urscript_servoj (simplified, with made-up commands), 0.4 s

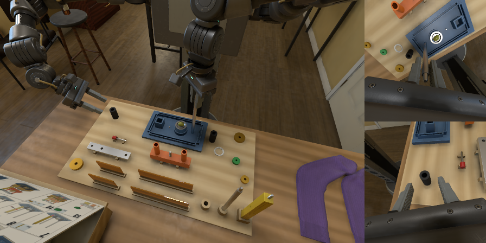R joints 88 64 -108 103 -49 39 -151, 429 -304 885, -19 72 -67, 97 26 1, 53. L joints 120 10 -107 120 -65 20 152, 417 71 1007, 0 0 -100, -73 -68 0, 18. Torso joints 704. Base. Camera 829 128 1442, -59 -14 -80, -26 96 2
right: servoj([1.5390, 1.1252, -1.8834, 1.7892, -0.8634, 0.6748, -2.6335])
right: rq_move(131)
left: servoj([2.0908, 0.1826, -1.8729, 2.0916, -1.1408, 0.3416, 2.6567])
left: rq_move(212)
set_torso([0.704])
set_base([0.000, 0.000, 0.0000])

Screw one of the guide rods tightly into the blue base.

left: servoj([2.0911, 0.1818, -1.8726, 2.0938, -1.1407, 0.3414, 2.6620])
left: rq_move(254)
set_base([0.000, 0.000, -0.0002])
